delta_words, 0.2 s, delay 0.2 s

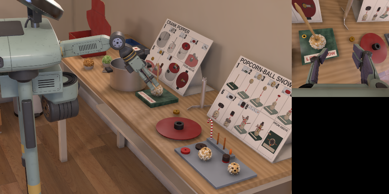R 56 797 1846, 62 78 -1, 25 -21 -94, 72. Base. Camera 914, 2 42 91, 100 -4 0

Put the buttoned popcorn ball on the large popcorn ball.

R right 21 up 19 near 99 tipaway 2 cw 22 tipleft 2 close 2 B500500500
